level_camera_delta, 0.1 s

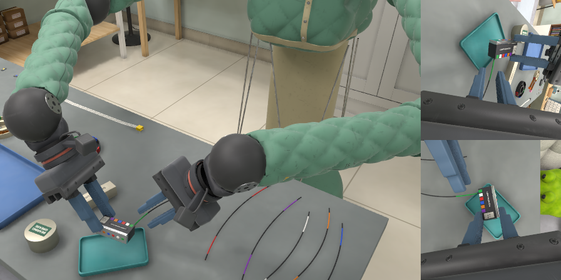R -187 537 512, 47 83 -30, -33 -15 -93, 29. L -104 542 526, -70 69 16, -57 -68 46, 20. Camera 611, 0 58 81, 100 0 0

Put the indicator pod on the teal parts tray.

R500500500500500500495 L503498510495501492500
